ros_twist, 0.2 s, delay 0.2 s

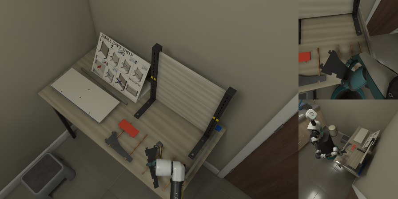R 472 -362 136, 8 62 -78, 38 -74 -55, 40, tips 16 16 124, 24 73 126, 6 69 125, -10 43 56, -22 42 50. Base. Camera 97 -379 1410, 51 6 -86, 15 -99 2

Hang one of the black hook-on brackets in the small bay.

twist: {linear: {x: 0.022, y: 0.001, z: 0.072}, angular: {x: 0.67, y: 0.18, z: -0.52}}
gripper: {position: 0.025}
thumb: {thumb_x: 0.000, thumb_y: 0.000, thumb_z: 0.000}
index: {index_x: 0.000, index_y: 0.000, index_z: 0.000}
middle: {middle_x: 0.000, middle_y: 0.000, middle_z: 0.000}
ring: {ring_x: 0.000, ring_y: 0.000, ring_z: 0.000}
little: {little_x: 0.000, little_y: 0.000, little_z: 0.000}
cmd_vel: {linear: {x: 0.000, y: 0.000}, angular: {z: 0.00}}
